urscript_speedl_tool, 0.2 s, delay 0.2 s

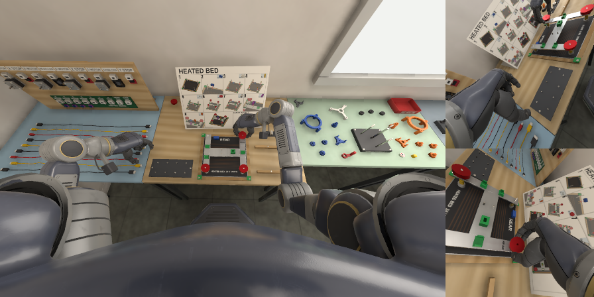R 97 616 391, 0 100 0, -93 0 38, 30, tips 15 23 124, 24 69 125, 6 68 125, -10 43 56, -22 42 51. L -312 534 248, 0 100 1, -58 0 -82, 39, tips 15 -9 124, 15 -83 126, 6 -44 74, -10 -40 66, -21 -39 59. Base. Head 0 63. Camera 685, 0 89 45, 100 0 0

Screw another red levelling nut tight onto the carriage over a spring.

speedl(in_tool([0.002, 0.003, -0.019, 0.00, 0.00, 0.00]), a=5) # right
rq_move(214) # right
set_thumb([0.000, 0.000, 0.000]) # right
set_index([0.000, 0.000, 0.000]) # right
set_middle([0.000, 0.000, 0.000]) # right
set_ring([0.000, 0.000, 0.000]) # right
set_little([0.000, 0.000, 0.000]) # right
speedl(in_tool([0.000, 0.000, 0.000, 0.00, 0.00, 0.00]), a=5) # left
rq_move(150) # left
set_thumb([0.000, 0.000, 0.000]) # left
set_index([0.000, 0.000, 0.000]) # left
set_middle([0.000, 0.000, 0.000]) # left
set_ring([0.000, 0.000, 0.000]) # left
set_little([0.000, 0.000, 0.000]) # left
set_base([0.000, 0.000, 0.00])
set_head([0.00, 0.00])
